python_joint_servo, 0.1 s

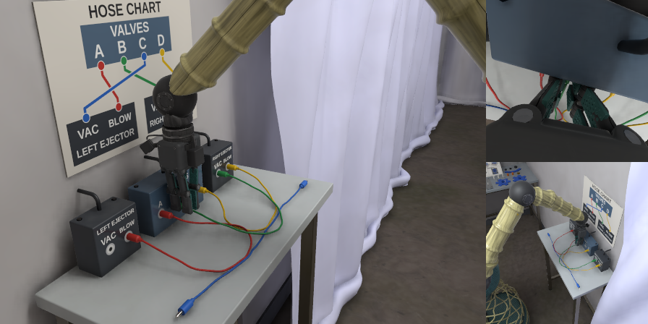R joints 143 -4 5 98 1 -47 9, 771 -139 958, -2 1 -100, -5 -100 -1, 12. Torso joints 557. Camera 305 540 1384, 40 -83 -38, -91 -42 -2
arm.servo_j([2.502, -0.063, 0.094, 1.703, 0.013, -0.812, 0.157])
arm.gripper.move(0.012)
torso.move(0.557)

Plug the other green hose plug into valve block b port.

arm.servo_j([2.503, -0.064, 0.095, 1.703, 0.013, -0.813, 0.158])
arm.gripper.move(0.026)
